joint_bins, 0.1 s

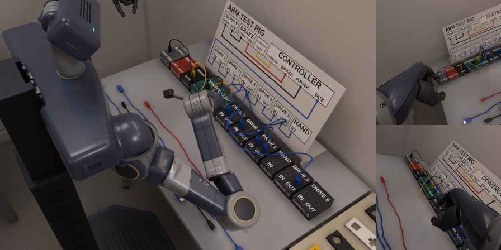R joints 47 67 -75 127 55 -76 39, 400 -45 179, 6 16 -98, 81 57 14, 15, tips 14 26 124, 15 68 125, 6 43 74, -10 40 66, -21 39 60. L joints 92 79 -44 91 99 -99 7, 379 441 312, 0 -35 -94, -100 -1 0, 15, tips 15 -26 124, 15 -68 126, 7 -44 74, -10 -40 66, -21 -39 59. Torso joints 537. Base. Camera -115 -774 1117, 35 57 -74, 85 -53 0

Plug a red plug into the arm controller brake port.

111 121 124 127 110 122 153 39 128 128 128 128 128 128 128 128 128 128 128 128 128 128 128 128 128 128 128 128 128 128 39 128 128 128 128 128 128 128 128 128 128 128 128 128 128 128 128 128 128 128
